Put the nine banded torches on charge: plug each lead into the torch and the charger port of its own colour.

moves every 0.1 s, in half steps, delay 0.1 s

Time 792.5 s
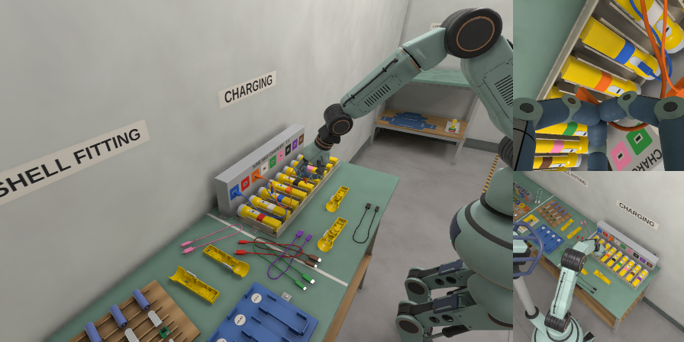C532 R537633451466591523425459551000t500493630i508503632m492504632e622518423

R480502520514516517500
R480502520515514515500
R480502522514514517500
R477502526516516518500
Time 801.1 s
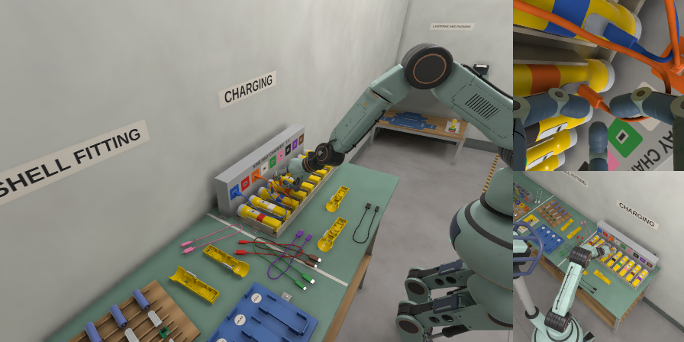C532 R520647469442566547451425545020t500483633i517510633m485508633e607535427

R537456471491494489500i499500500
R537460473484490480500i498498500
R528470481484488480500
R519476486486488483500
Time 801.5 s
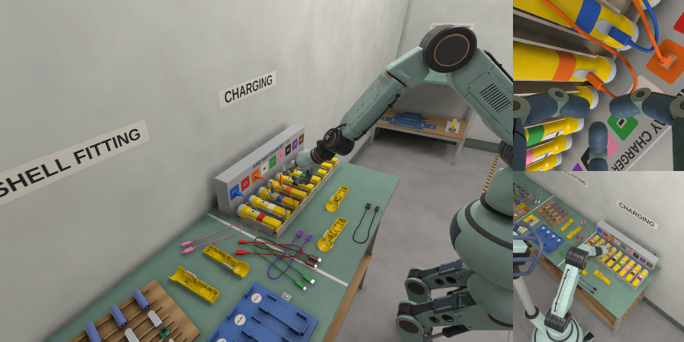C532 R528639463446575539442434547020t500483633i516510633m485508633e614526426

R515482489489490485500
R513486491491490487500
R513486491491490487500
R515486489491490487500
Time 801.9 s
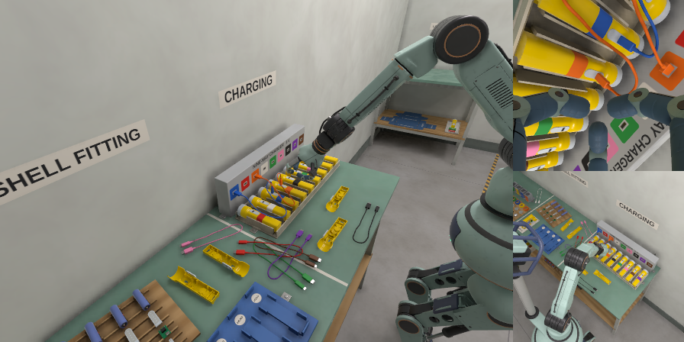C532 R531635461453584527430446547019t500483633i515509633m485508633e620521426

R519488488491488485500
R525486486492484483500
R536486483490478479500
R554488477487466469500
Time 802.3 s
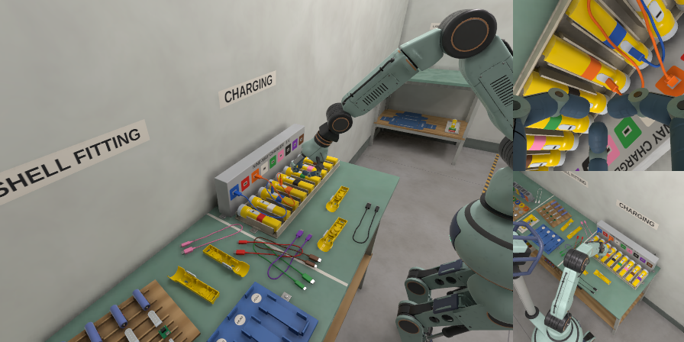C532 R536632458460590518421456543019t500483633i515509633m485508633e622518426

R571490473486454462500
R579496473489446463500
R583500476495442465500
R587504476499438468500
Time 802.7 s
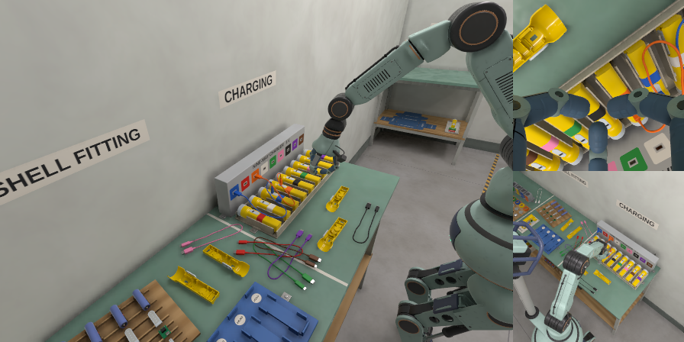C532 R555631451484599499402484508019t500483633i515509633m485508633e628514427

R587506476503438470500
R587508476507438473500
R587508474509438473500
R583514474513440471500
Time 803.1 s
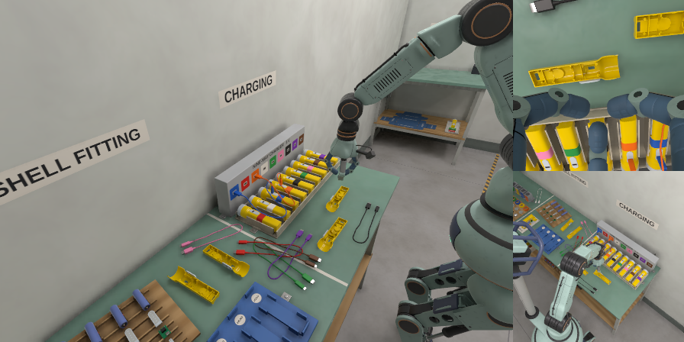C532 R572632446502600500406502467019t500483633i515509633m485508633e631512425

R581522476519442470500
R575538475525446466500
R565552476531450467500
R546564480533458469500
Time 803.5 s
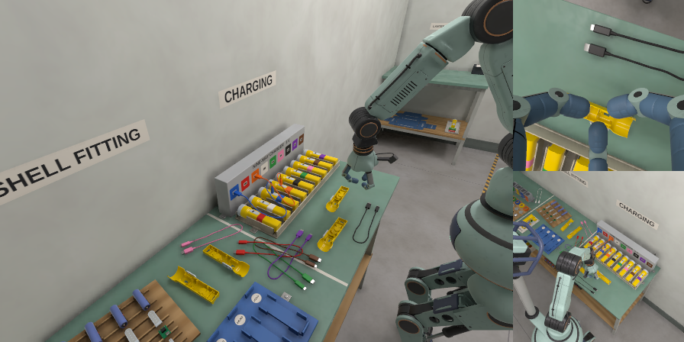C532 R590638441521596520431529434019t500483633i515509633m485508633e632510420

R528568485533468473500
R517566492526480482500
R512558497515490489500
R508544501507496495500
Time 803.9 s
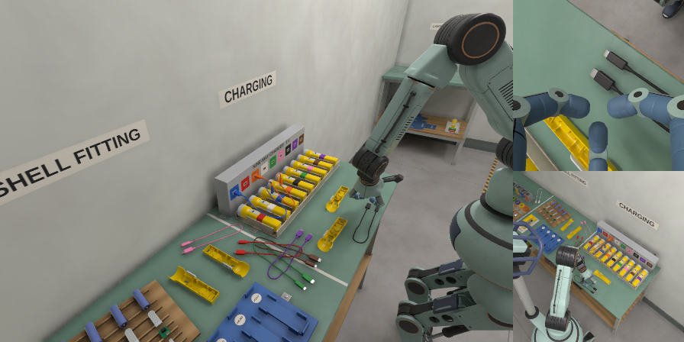C532 R596653440531583546454555430019t500483633i515509633m485508633e614523413

R504528502
R502514500
hold
hold
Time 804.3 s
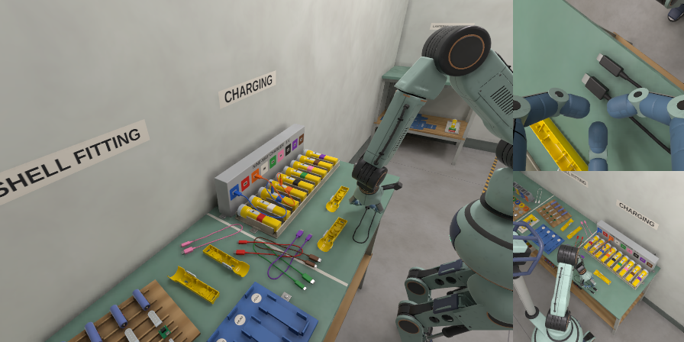C532 R597657440531583547455556431019t500483633i515509633m485508633e611525413

Rm502499501
Rm504498501
Rm504498501
Rm504498501
Rm504498501
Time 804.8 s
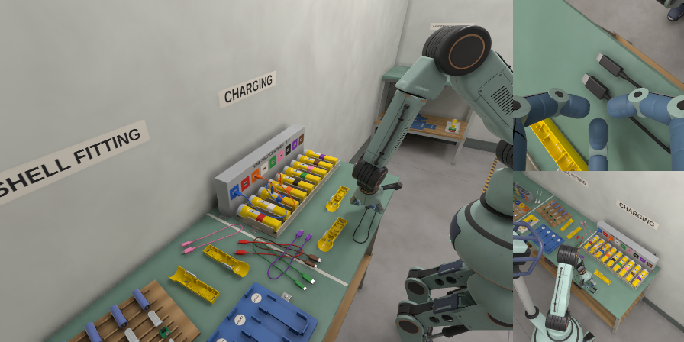C532 R597657440531583547455556431016t500483633i515509633m489506634e611525413

Rm504498501
Rm503498501
Rm501499502
Rm500500502
Rm499501503
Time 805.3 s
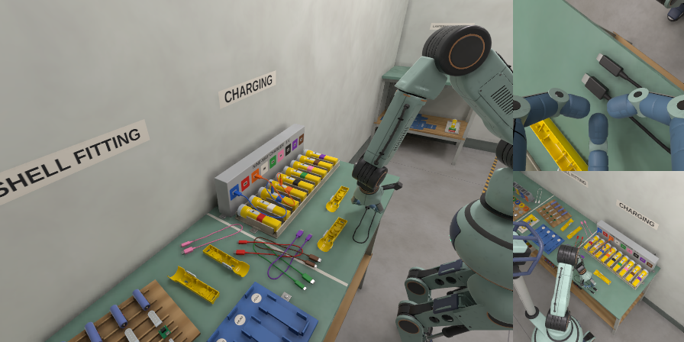C532 R597657440531583547455556431014t500483633i515509633m492505637e611525413

Rm498501503
Rm498501503
Rm498501503
Rm498502503
R505502494496500504500m498502503
R511504489491500505500m497502503
R517504486487500509500m497501503
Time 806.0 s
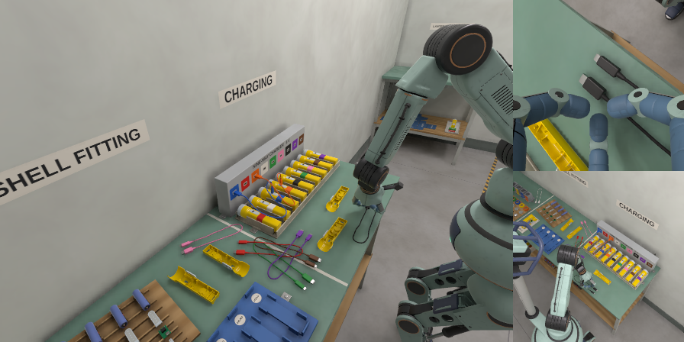C532 R598658439529585544454553429017t500483633i515509633m487508643e613524414

R518506484485500511500m497501503
R515512485487500509500m497501502
R513520489489500505500
R506522499
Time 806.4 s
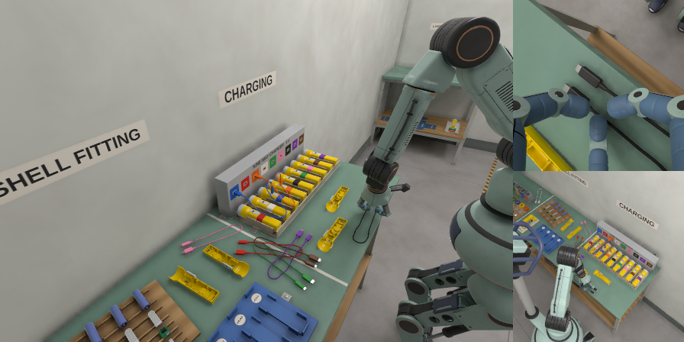C532 R601660436524590537451544425019t500483633i515509633m484509646e615522415

R499520508
R493512515
R488502523m499501501
R486498525m497503503
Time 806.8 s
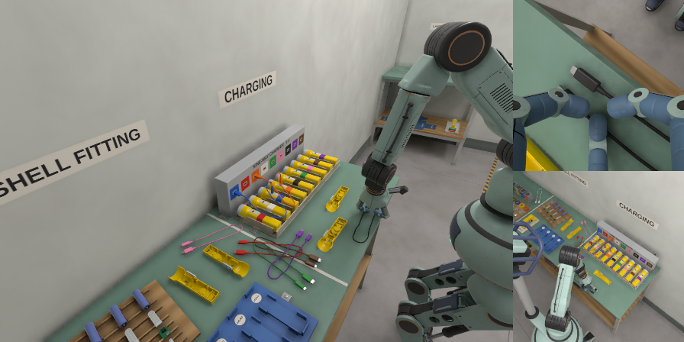C532 R600663437523591535451542424018t500483633i515509633m485508645e613524417

R484496519m496504503
R491490509m495505503
R500484500m495505502
R502488498m499501500
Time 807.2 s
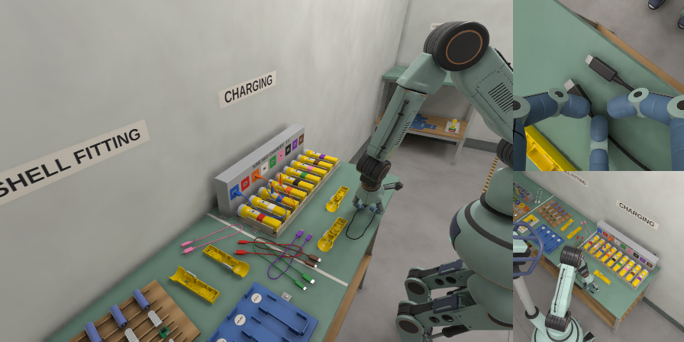C532 R598662441523591535450542424022t500483633i515509633m482512648e614524418

R502496498m502498499
Rm503497498
hold
R498500502t500501499i499499499m488506499
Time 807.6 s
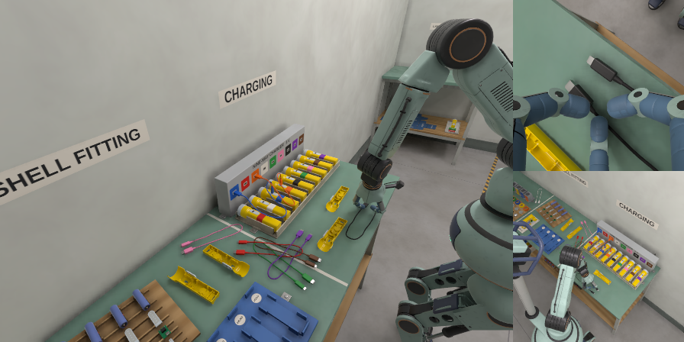C532 R598661440523591535451542424021t500483633i515509633m483510647e615523418

R489500505506500497500t500504498i494497497m488506499
R481498508511500493500t500501500i499500500m490505487
R475498508513500491500t500499501i501501501m497502486
R475498508515500491500m501500490
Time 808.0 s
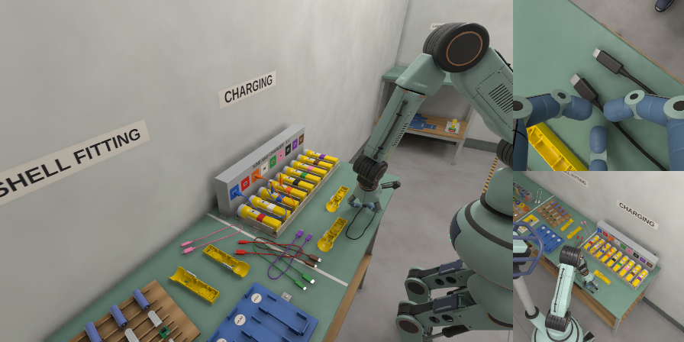C532 R595660442527587541453549427025t500484632i513508632m473515636e612526417

R481498508513500493500m506497496
R485500507509500495500m509494499
R492500503t500500499i500500499m506496499
Rt500505497i494497496m504498496
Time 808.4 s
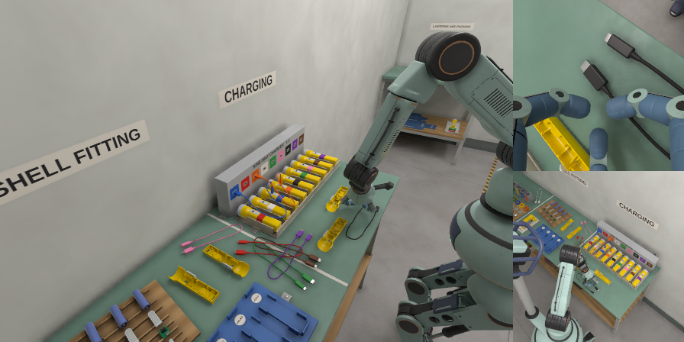C532 R592660443531583547455556431022t500483633i514508632m479512633e609529416

Rt500499500i501500500m504498500
Rt500499501
hold
R506504503500506500500t500501499i498499499m501499499
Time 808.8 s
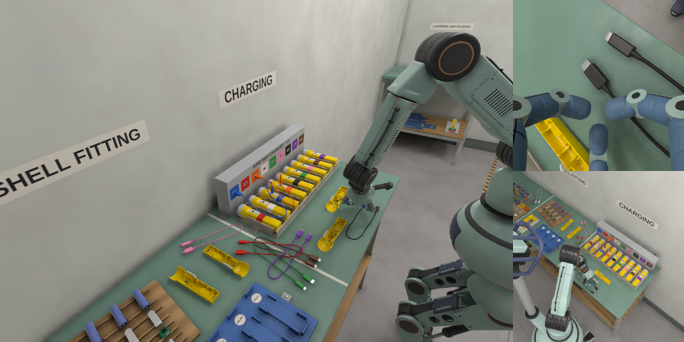C532 R592660443531583547455556431019t500484632i514508632m483510632e609529415

R513510507500516500500t500499500i500500501m502499500
R517516510498524502500
R519518510498526502500t500499501
R515518507500518500500
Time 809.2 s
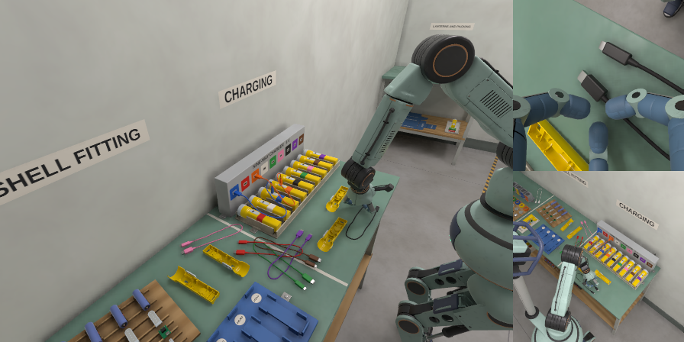C532 R595662445536583542445555437018t500483632i514508633m485509632e608530418

R508520503500508500500
R504518502
R502512502
R500508500
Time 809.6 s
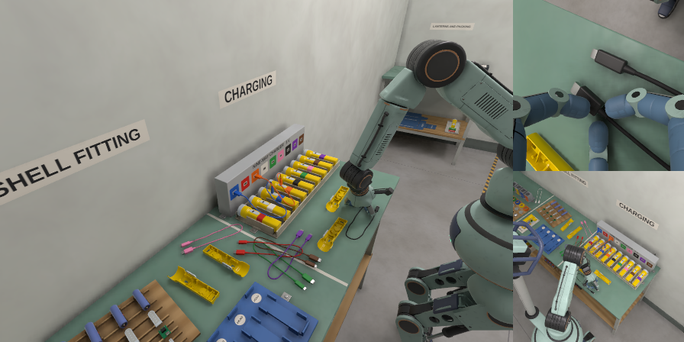C532 R596666446538584539442555440017t500483633i514507632m486508632e606533420

Rm499501501
Ri501503501m499502501
hold
R502506502t500505500i496500501m504500501
Rm504499501
Rt500505500i495500501
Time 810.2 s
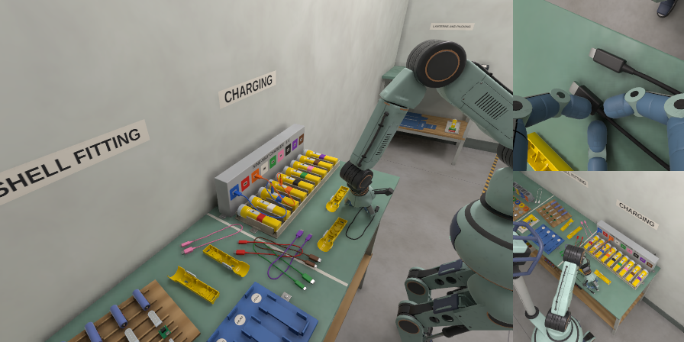C532 R596666445538584539441554440013t500485633i513505632m487506632e606533420

Rt500505500i495499500m505499500
Rt500505500i495499500m505499500
Rt500499500i499502500m502500500
Rt500502498i496500497m503499497
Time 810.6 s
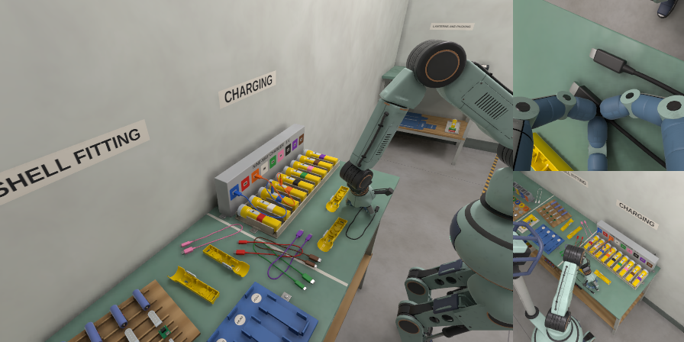C532 R596666445538584539442555440007t500489633i511504634m490505633e606533420

Rt500504497i494498496m505498496
hold
Rt500503499i496499498
Ri495499497m505498497
hold
Rt500503499i493498496m506497496
Rm507497495
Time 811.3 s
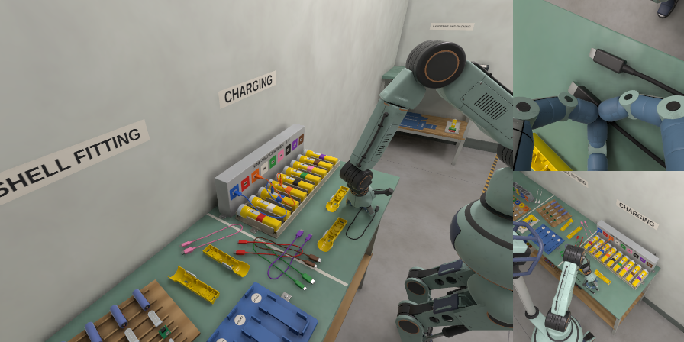C532 R596666445538584539442555440004t500491631i510504632m491504632e606534420

R502500502t500504498i492497495m508497494
R502492500t500504498i492497495m508497495
R502484500t500505498i491496494m509496494
R500478500t500505498i490496493
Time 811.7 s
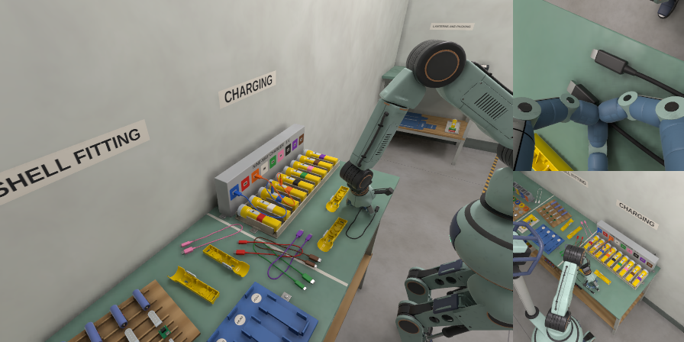C532 R597665446538584539442555440000t500493630i508504632m492504631e607532420

R500474500t500505497i489495492m510495493
R500472500t500506497m511494492
R500474500t500506496i488494491m512494491
R500480500t500507496i487493490m512493490
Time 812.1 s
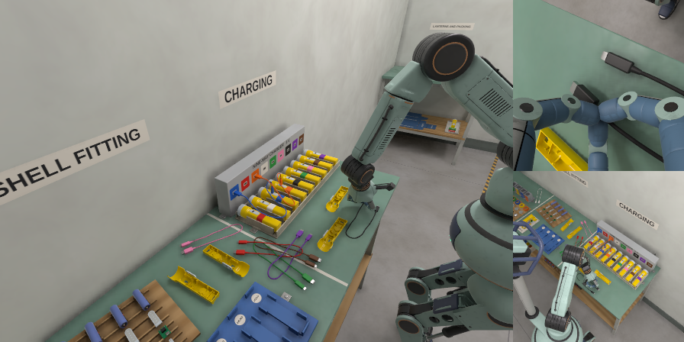C532 R597660446538584539442555440000t500493630i508504632m492504632e609529419

R500488500
hold
hold
Rt500508495i486493489m513493489
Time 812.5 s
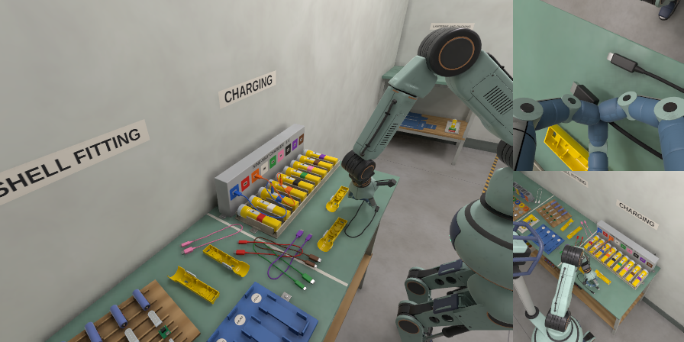C532 R597657446538584539442555440000t500493631i508504633m492504632e611527419

hold
hold
R498478502500496500500
R498452502498492502500
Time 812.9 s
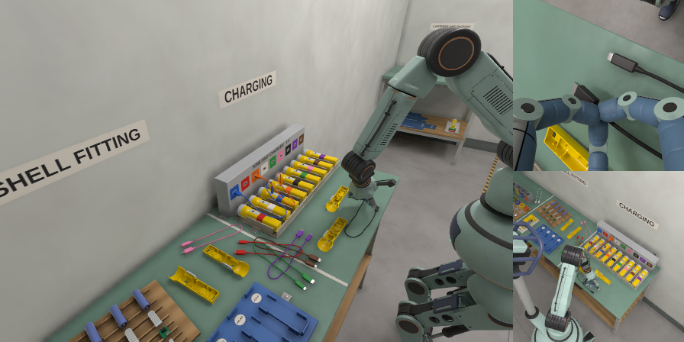C532 R597657446538584539442555440000t500494631i508504633m492504632e611527419

R496430502498488504500
R496416504498486502500
R495408506496482502500
R495400506496476502500
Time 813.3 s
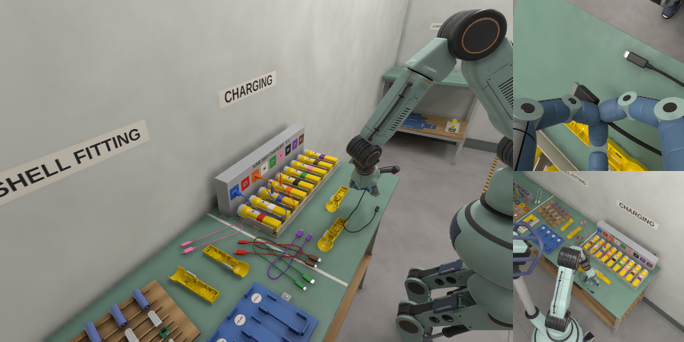C532 R596643446533585541446553434000t500494631i508504633m492504632e622517417

R498396504496472502500
R496396502496472502500
R496396504496470502500
R496398504498468502500
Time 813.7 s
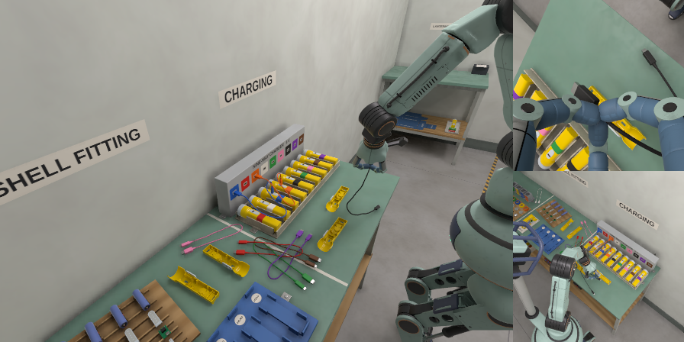C532 R594620447523587544460549423000t500494631i508504633m492504632e641504414

R496398502498468502500
R498396502498468500500
R498398504498470498500
R498398504498470500500
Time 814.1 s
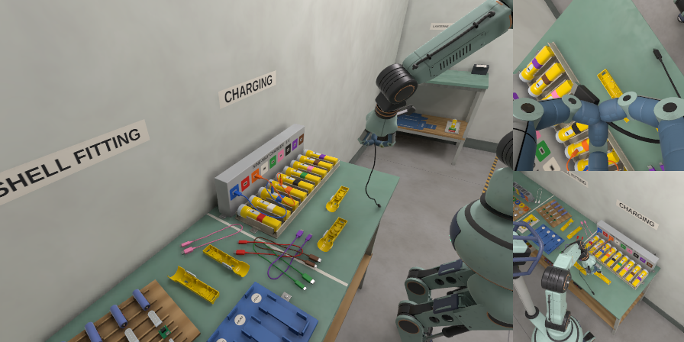C532 R593595448509588546482547413000t500494631i508504633m492504632e665497411

R496398502500470500500
R498398502500470500500
R498398502500472500500
R498398502502474498500
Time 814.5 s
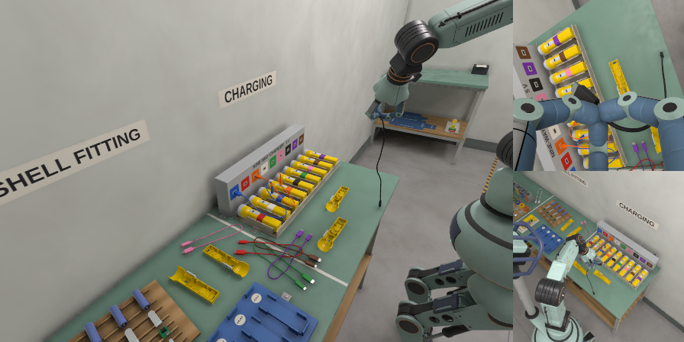C532 R592575448499589546500546411000t500494631i508504633m492504632e676496410

R496404502502478498500
R496416502500482500500
R498430502502486500500
R498444502502490500500
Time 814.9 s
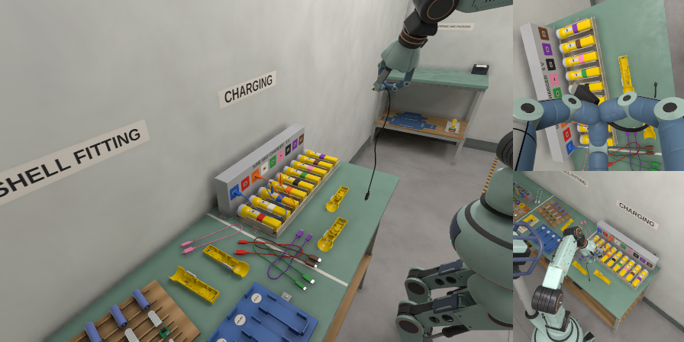C532 R591552448491589545517546413000t500494631i508504633m492504632e683495409

R498460500500494500500
R500474500500496500500
R500488500
R500498500
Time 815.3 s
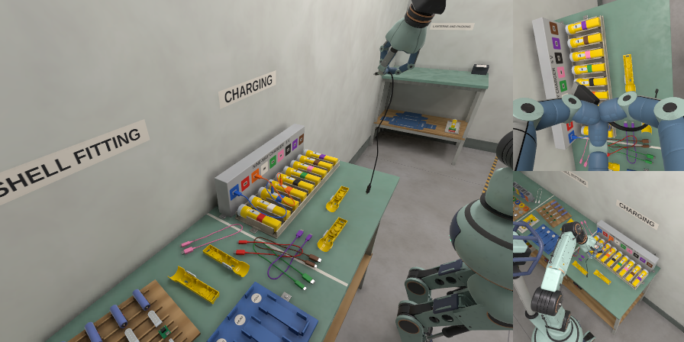C532 R591544449489589545521547414000t500494631i508504633m492504632e684496409

hold
hold
hold
hold
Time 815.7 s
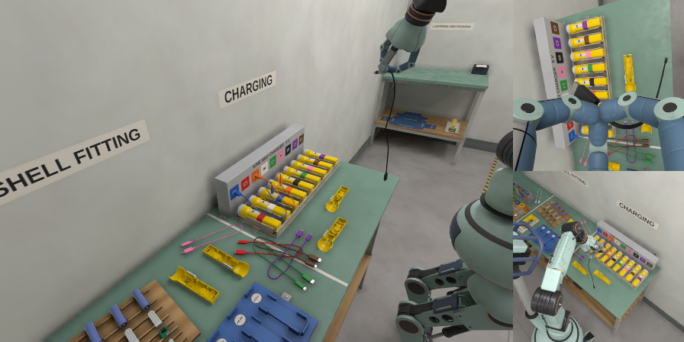C532 R591544449489588545521547414000t500494631i508504633m493504632e684496409

hold
hold
hold
hold
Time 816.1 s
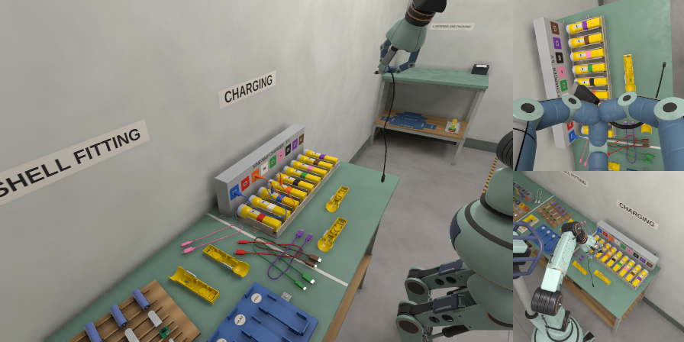C532 R591544449489588545521547414000t500494631i508504633m493504632e684496409

hold
hold
hold
hold
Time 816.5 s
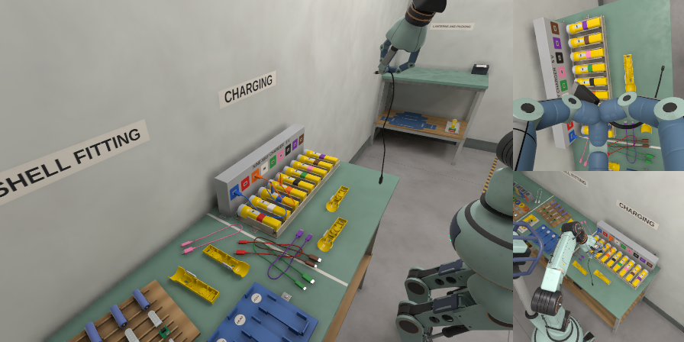C532 R591544449489588545521547414000t500494631i508504633m493504632e684496409

hold
hold
hold
hold
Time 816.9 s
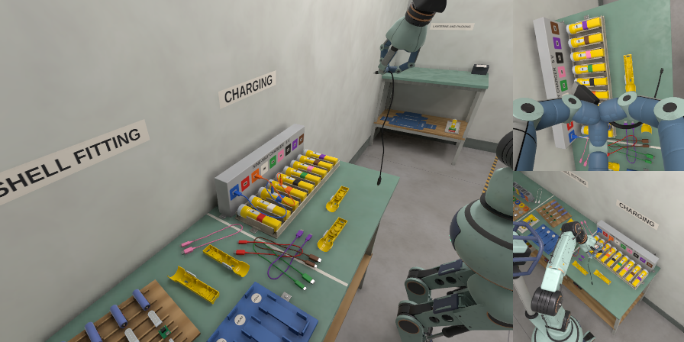C532 R591544449489588545521547414000t500494631i508504633m493504632e684496409

hold
hold
hold
hold
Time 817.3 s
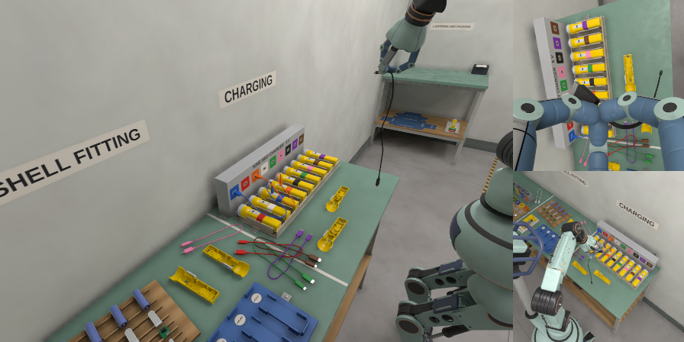C532 R591544449489588545521547414000t500494631i508504633m493504632e684496409

hold
hold
hold
hold
